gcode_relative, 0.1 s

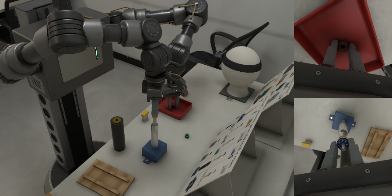R 531 3 232, 0 -1 -100, 58 -82 1, 24. L 412 282 17, 0 0 -100, -57 -82 0, 24. Base. Camera 1014 -582 856, -53 60 -60, 75 66 -1

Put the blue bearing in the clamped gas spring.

T1 G91 G1 X0.1 Y0.0 Z-0.3 A0.0 B0.0 C0.0 S15.9
T2 G91 G1 X-0.3 Y-0.2 Z-0.4 A0.0 B0.0 C0.0 S17.8
